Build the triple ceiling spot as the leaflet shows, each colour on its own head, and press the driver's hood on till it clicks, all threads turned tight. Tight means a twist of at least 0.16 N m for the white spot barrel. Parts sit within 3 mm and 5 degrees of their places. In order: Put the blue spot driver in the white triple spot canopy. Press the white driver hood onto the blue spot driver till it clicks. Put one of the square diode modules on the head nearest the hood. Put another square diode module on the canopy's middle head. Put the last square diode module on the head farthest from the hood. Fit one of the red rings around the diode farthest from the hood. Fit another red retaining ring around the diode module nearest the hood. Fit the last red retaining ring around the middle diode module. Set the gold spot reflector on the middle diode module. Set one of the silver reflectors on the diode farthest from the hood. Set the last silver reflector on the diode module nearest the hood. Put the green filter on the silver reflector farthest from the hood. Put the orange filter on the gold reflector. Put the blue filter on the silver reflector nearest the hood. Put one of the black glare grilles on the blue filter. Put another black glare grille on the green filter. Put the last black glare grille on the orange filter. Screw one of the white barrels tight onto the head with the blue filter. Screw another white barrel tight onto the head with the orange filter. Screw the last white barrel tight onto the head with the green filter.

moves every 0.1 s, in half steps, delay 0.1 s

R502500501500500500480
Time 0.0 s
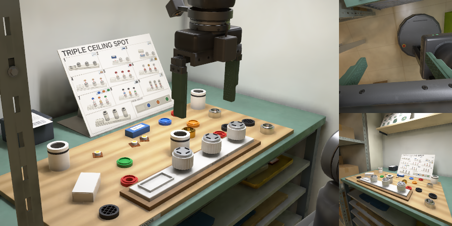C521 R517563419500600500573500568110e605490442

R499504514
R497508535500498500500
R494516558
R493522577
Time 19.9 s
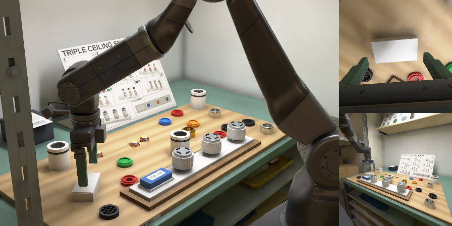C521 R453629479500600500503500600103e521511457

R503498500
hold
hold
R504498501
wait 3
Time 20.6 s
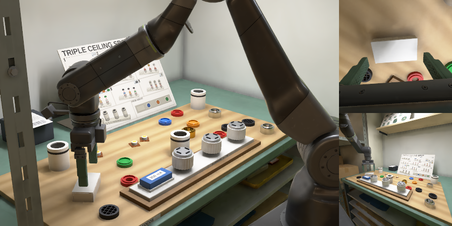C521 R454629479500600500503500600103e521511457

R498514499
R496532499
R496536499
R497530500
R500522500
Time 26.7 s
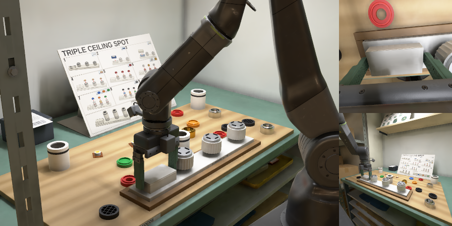C521 R494633480500600500567500575101e543499457

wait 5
R500500500
hold
hold
R502500501
hold
R502496501
R502476501
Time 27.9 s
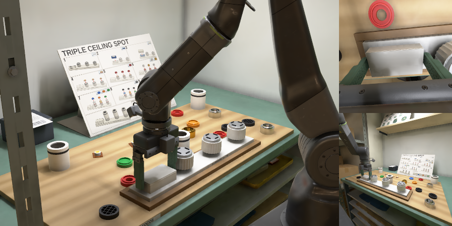C521 R494633480500600500567500575101e542499457

R498454503500500500460
R483440520500500500460
R466440539500500500460
R447460561
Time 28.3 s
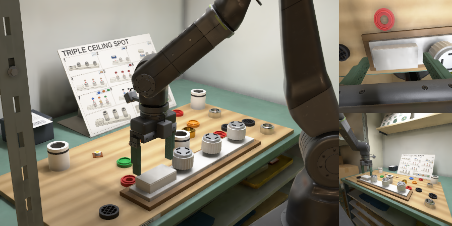C521 R491623483500600500567500575101e548496457

R435484574
R429506579501500498460
R427516578500500500470
R428522576502500501500
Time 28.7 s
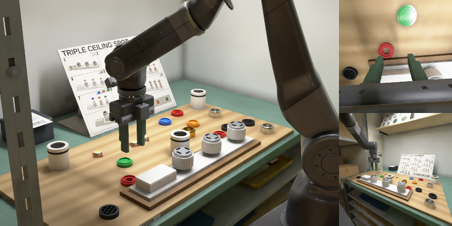C521 R475621501500600499567500575032e536503466

R432522579
R432524579
R432524574
R439524565
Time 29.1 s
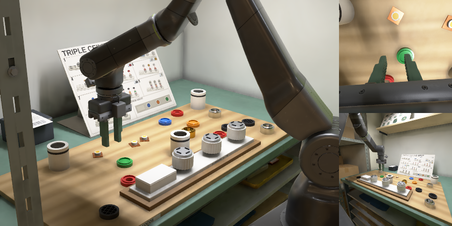C521 R461626516500600500567500575032e525511474

R451524556
R467522538
R480520523
R493512510
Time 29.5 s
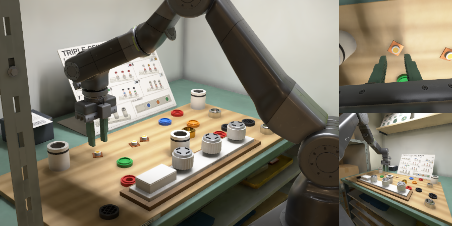C521 R451631527500600500567500575032e515521481

hold
R503498500
hold
R503500500
R503512500
